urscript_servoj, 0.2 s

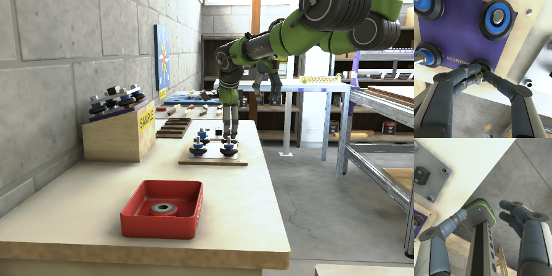R joints 32 3 95 40 -100 91, 451 -374 127, 0 0 -100, -45 -89 0, 58, tips 0 -38 145, 12 37 146, -12 37 147. L joints -37 22 58 19 -49 146, 506 -122 46, -5 9 -100, 47 -88 -10, 6, tips 0 9 141, 12 -12 144, -12 -16 144. Torso joints 829. Base. Camera 176 871 291, 36 -90 -24, -93 -37 0
servoj([0.5656, 0.0538, 1.6615, 0.7041, -1.7474, 1.5871]) # right
rq_move(138) # right
set_thumb([0.000, -0.038, 0.145]) # right
set_index([0.012, 0.037, 0.146]) # right
set_middle([-0.012, 0.037, 0.147]) # right
servoj([-0.6389, 0.3765, 1.0046, 0.3260, -0.8540, 2.5496]) # left
rq_move(243) # left
set_thumb([0.000, 0.009, 0.141]) # left
set_index([0.012, -0.012, 0.144]) # left
set_middle([-0.012, -0.016, 0.144]) # left
set_torso([0.829])
set_base([0.000, 0.000, 0.0000])

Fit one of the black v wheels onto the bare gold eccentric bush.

servoj([0.5650, 0.0526, 1.6661, 0.7035, -1.7494, 1.5894]) # right
set_thumb([0.000, -0.038, 0.146]) # right
set_index([0.012, 0.037, 0.147]) # right
servoj([-0.6387, 0.3735, 1.0147, 0.3209, -0.8665, 2.5544]) # left
rq_move(233) # left
set_thumb([0.000, 0.012, 0.140]) # left
set_index([0.012, -0.015, 0.144]) # left
set_middle([-0.012, -0.020, 0.144]) # left
